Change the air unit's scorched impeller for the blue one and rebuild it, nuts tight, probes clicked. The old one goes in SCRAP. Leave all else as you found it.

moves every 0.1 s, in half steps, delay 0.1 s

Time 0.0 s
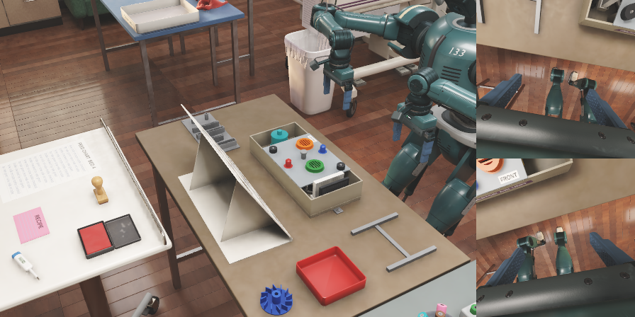C536 R572716616500600500461500592110e569670690 L610713536500600500461500592110e665670485

hold
B504500500
B514501502
B527503504
B541504505
B552505506
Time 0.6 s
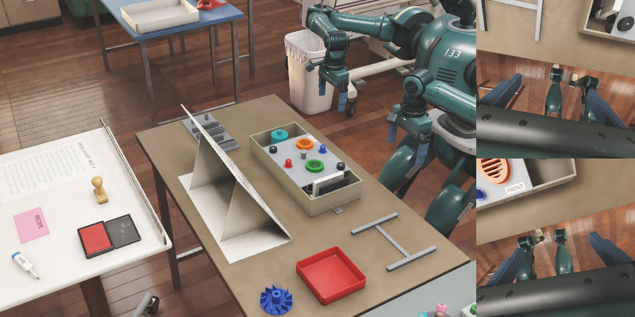C536 R566716612500600500461500592110e564670687 L604713532499600500460500592110e661670483

B559505507
B562506508
B562506508
B560506508
B554505507
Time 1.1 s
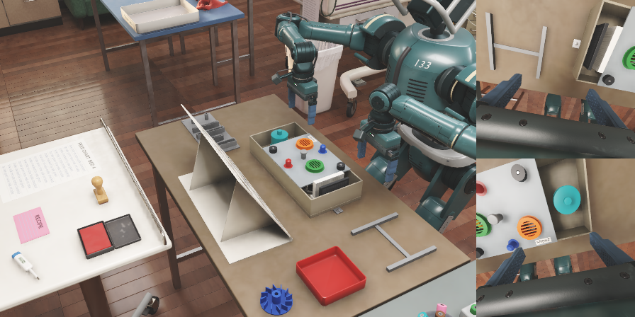C536 R538716593500600500458500591110e535670670 L578713515499600500458499591110e637670468

B545504506
B533503504
B520502502
hold
hold
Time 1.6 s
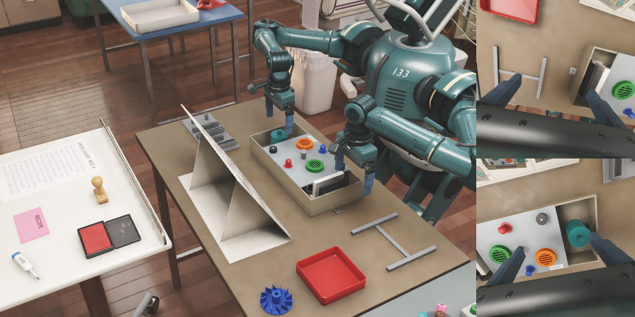C536 R521717582501600500457500590110e515670656 L563713504500600500456499590110e621670456

hold
hold
hold
hold
hold
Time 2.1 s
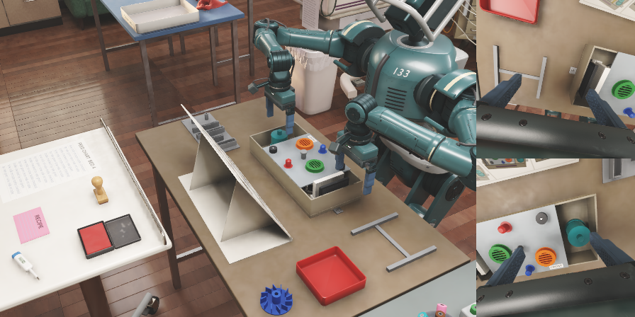C536 R522716583500600500457500590110e515670657 L564713504500600500456500590110e621670457

R524504492500500500460 L516500488500500500460
R551510482500500500460 L531500474500500500460
R581516471500500500460 L537500468500500500460
R596520466500500500460 L533498473500500500460
R603522464500500500460 L519498485500500500460
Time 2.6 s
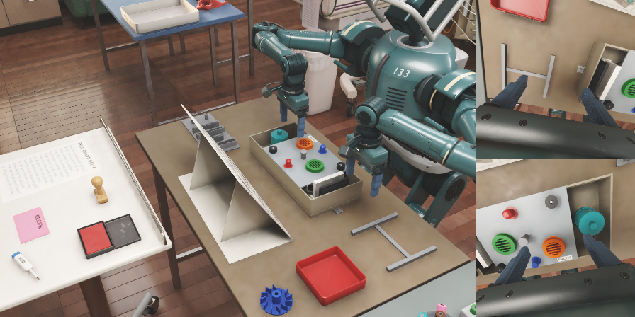C536 R534719578500600500457500590086e514671651 L569713499499600500456499590087e628671455

R602522465500500500460 L507500495499500499460
R581518473500500500460 L500502500499500499460
R554512482 L499500499500500500467
R528506490
L500500500
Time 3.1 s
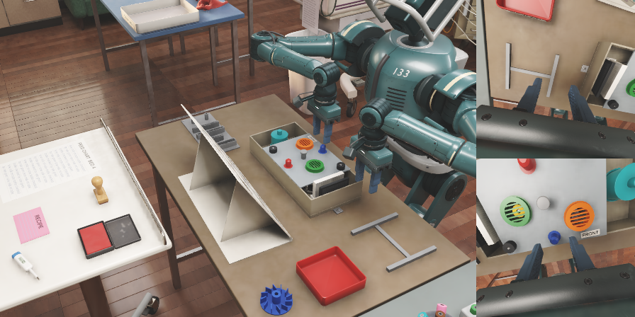C536 R555723571500600500457500590041e512671633 L571713498499600500456500590042e631671455

hold
hold
R501522499
R503546500
R501556501e497526503
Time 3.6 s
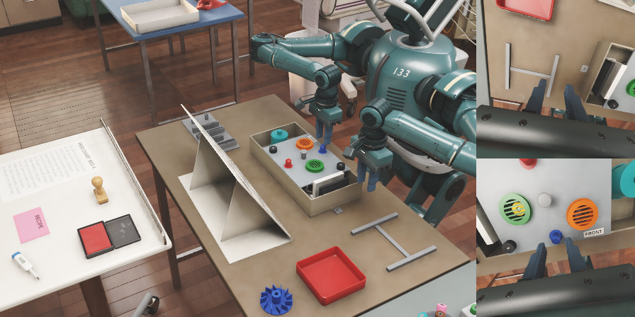C536 R555726570500600500457500590032e512672631 L571713498499600500456500590031e631671455

R499550501e499518501
R500528500e499510504
R500510500e500506500
R500500500
R500500500499500501468
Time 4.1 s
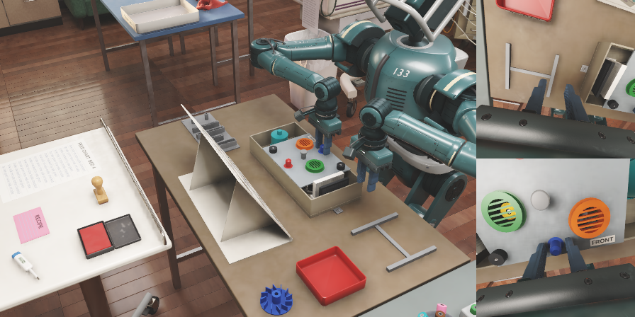C536 R555735571500600500457500590032e512677632 L571713498499600500456500590031e631671455

hold
R500500500500500500500
hold
hold
hold
R500486500
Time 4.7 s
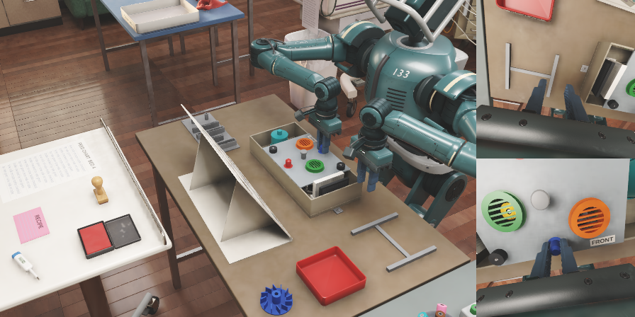C536 R555735571500600500457500590016e512677632 L571713498499600500456500590031e631671455

R500472500
R500460500
R499458501
R493458505500502500500
R481456512500506500500
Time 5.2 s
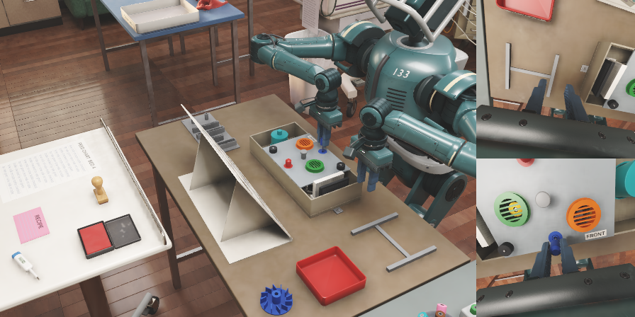C536 R555727571500600500457500590016e512673632 L571713498499600500456500590031e631671455

R449464529500510500500
R417482549501512499500
R397500560501514499500
R390512565500514500500
R389516566501514501500e526510602
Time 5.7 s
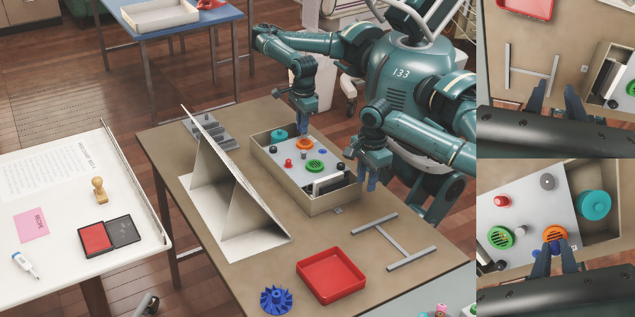C536 R537721582500600500466501594016e513672650 L571713498499600500456500590031e631671455

R392516569501514501500
R393516570501514501500
R395520575500514500500
R398516577499514501500
R402516581500514503500
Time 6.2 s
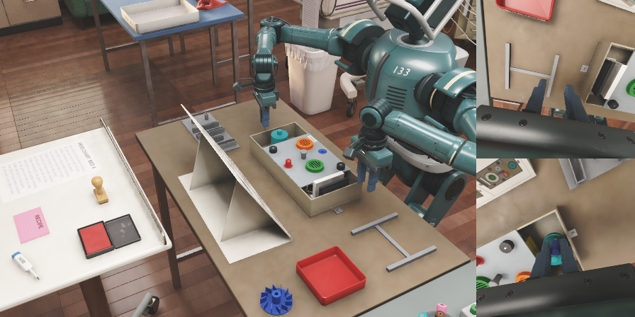C536 R508726601501600499479501598016e522675673 L571713498499600500456500590031e631670455

R405516584501514501500
R407516588501514501500
R410516591500514500500
R413516594500514500500
R415516593501514501500
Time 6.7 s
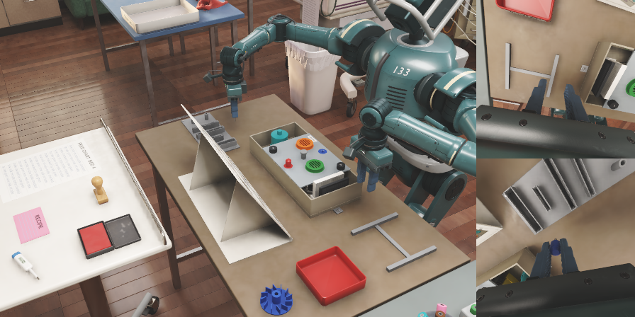C536 R484730625501600499492501600016e529677683 L571713498499600500456500590031e631670454

R417516595501514501500
R418516596501514501500
R424516590499514501500
R439512574499512501500
R456508552501508501500
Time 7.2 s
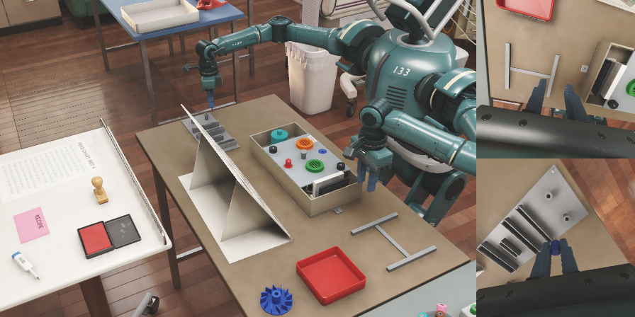C536 R463735650500600499505501600016e530678684 L571713498499600500456500590031e631670455

R477504522
hold
R499500499
hold
R500504500
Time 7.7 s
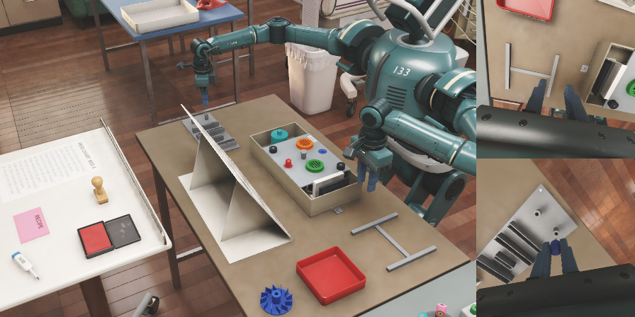C536 R459735655500600500507500600016e528678683 L571713498499600500456500590031e631670455

R499520501
R496536504
R496538502
R497532500
R500528500
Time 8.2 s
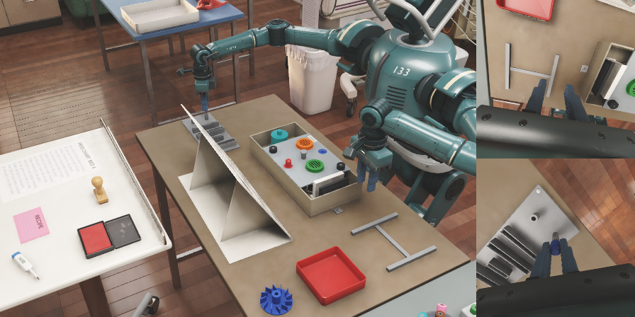C536 R458742656500600500507500600016e528680682 L571713498499600500456500590031e631670455

R500524500
R500516500
hold
hold
R500502500499500499516
hold
